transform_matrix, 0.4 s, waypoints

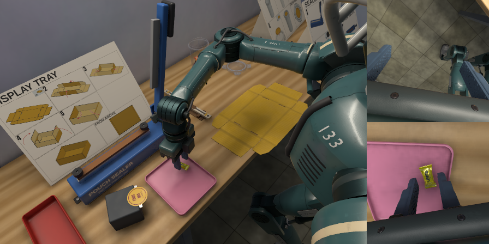R 434 -16 35, 0 0 -100, -23 -97 0, 31. L 348 423 169, 0 0 -100, 0 -100 0, 110. Base. Camera 244 371 630, 28 -65 -71, -95 -30 -9
right matrix: 0.973 -0.230 0.001 0.434 -0.230 -0.973 0.000 -0.016 0.001 -0.001 -1.000 0.035; gripper: 0.031
left matrix: 1.000 -0.001 0.000 0.348 -0.001 -1.000 0.000 0.423 0.000 0.000 -1.000 0.169; gripper: 0.110
base: 0.000 0.000 0.000

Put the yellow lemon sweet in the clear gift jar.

right matrix: 0.973 -0.230 0.001 0.435 -0.230 -0.973 0.000 -0.017 0.001 0.000 -1.000 0.017
